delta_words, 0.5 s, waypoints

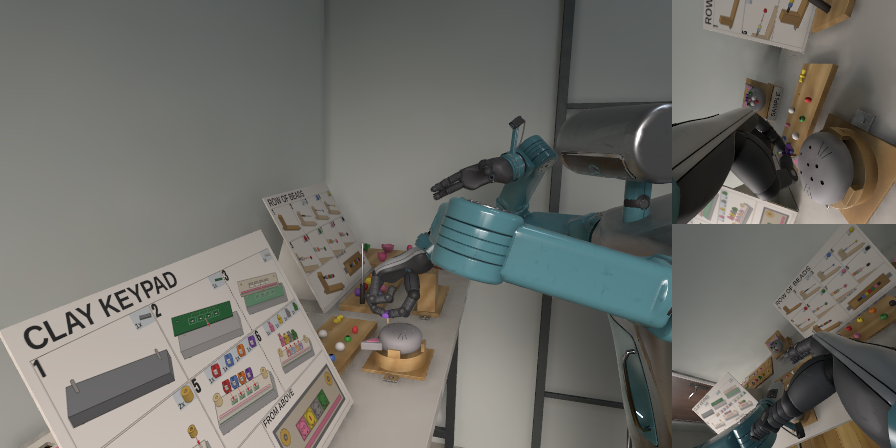R 256 96 1011, -55 12 -83, -75 39 54, 96, tips 15 -12 123, 21 106 124, 4 106 125. L 87 327 848, -26 86 -44, 87 2 -48, 0, tips 17 -36 106, 19 -56 108, 6 -44 65. Camera 408, 0 18 98, 100 0 0

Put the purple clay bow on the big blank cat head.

R right 0 tipaway 0 L down 2 away 1 tipaway 7 ccw 4 tipleft 4t500497499i500503499m500500500
